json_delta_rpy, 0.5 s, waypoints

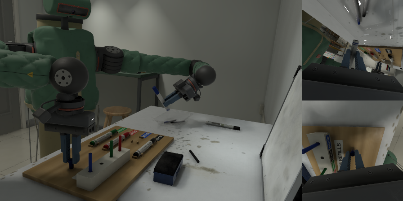R 793 -88 42, 0 0 -100, -61 -79 0, 14. L 537 340 102, -26 -77 -59, 97 -20 -17, 15. Base. Camera 1359 -171 320, -86 46 -22, 46 89 5

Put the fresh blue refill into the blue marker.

{"right": {"position": {"x": 0.3, "y": -0.7, "z": 0.3}, "rotation": {"roll": 0.0, "pitch": 0.3, "yaw": 0.1}, "grip": 0.24}, "left": {"position": {"x": 15.8, "y": -42.1, "z": 13.9}, "rotation": {"roll": 41.5, "pitch": -5.5, "yaw": -8.6}, "grip": 0.00}}
